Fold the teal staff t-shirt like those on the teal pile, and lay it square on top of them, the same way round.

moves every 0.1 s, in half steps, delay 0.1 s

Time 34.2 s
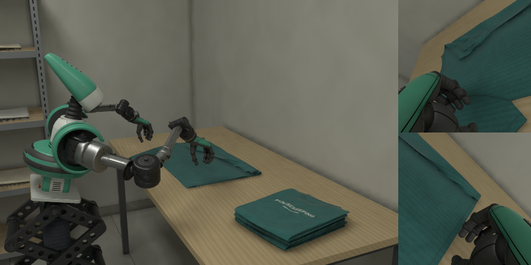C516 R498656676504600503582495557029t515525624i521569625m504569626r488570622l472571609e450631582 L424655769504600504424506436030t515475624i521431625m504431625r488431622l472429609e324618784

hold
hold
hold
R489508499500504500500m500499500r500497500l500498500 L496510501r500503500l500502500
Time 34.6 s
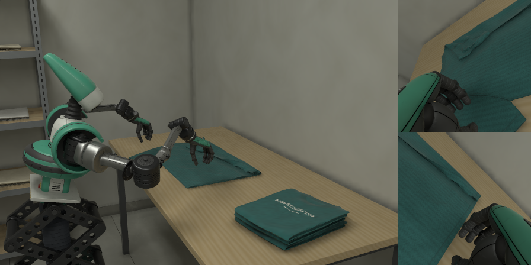C516 R498655675504600503582495557029t515525624i521569625m504569626r488570622l472571609e450631581 L424654768504600504424506436030t515475624i521431625m504431625r488431622l472429609e324618784

R478516497500506500500t500506499i500496499m500497499 L490520500500498500500t500493499i500504499m500502500
R469524496498510501500t500501501i500498500r500498500 L486530501498498501500t500499500i500503500
R469530496498512501500t500504499i500498499 L484534502498498501500t500495499i500503499
R468538497498514501500t501513497i500493499m500496499 L484542502498496501500t501486496i500508498m500504498
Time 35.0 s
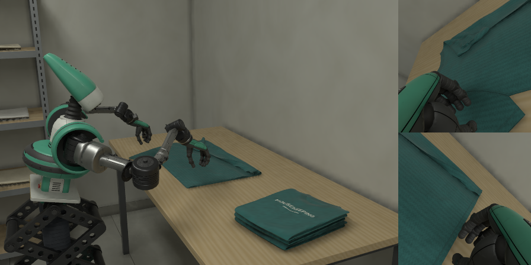C516 R492660675504600502586495551024t515527624i521566625m504566625r488567622l472569609e449632580 L421660768504600503424505435024t515472624i521434625m504433625r488433622l472431609e321618783

R468546497498514501500t500502500i500499500m500500501 L484548502498496501500t500499500i500501500m500501500
R470550498498514501500t500506499i500498500m500499500 L486552501498498501500t500495499i500503500m500502500
R475552497500512503500t499493502i500504501m500502501 L488552501500498503500t499508502i500496501m500499501
R482548499500508503500 L491546502500498503500t500506502
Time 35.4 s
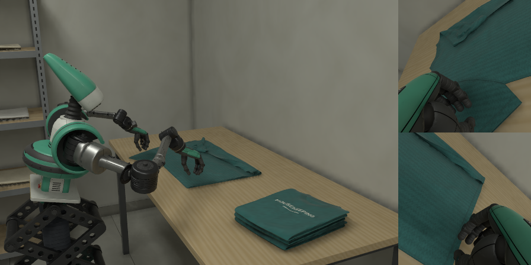C516 R486670674503600501590497543016t515534623i521564625m504565625r488567622l472569609e448636579 L418670769502600502426503433015t515466623i521437624m504435625r488434622l472431609e318618782

R488544497498506501500 L496542501498498501500
R492538499500506500500 L496534501498498501500
R494532499 L497528500498498501500t500501500
R497518500500502500500 L499514498
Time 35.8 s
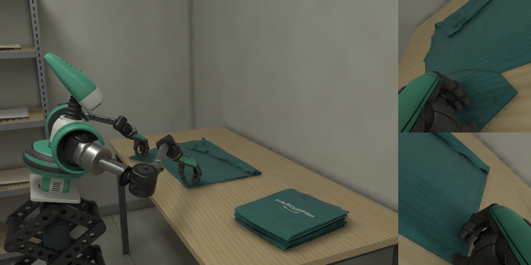C516 R484678674503600501592497539023t515528624i521566625m504566626r488567622l472569609e447639579 L417678769501600501427502432023t515472624i521434625m504434625r488434622l472431609e319619782

hold
L499500498
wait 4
R500500500 L500500500
R500504500 L500502500
R500506500 L500506500
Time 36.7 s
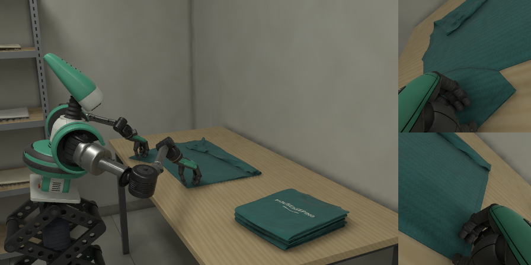C516 R484679674503600501592497539023t515528624i521566625m504566626r488567622l472569609e447639579 L417679769501600501427502432024t515473624i521434625m504434625r488434622l472431609e319620782

R500506500 L500506500
R500506500 L500506500
R500508500 L500506500
Rt501499500 L500508500
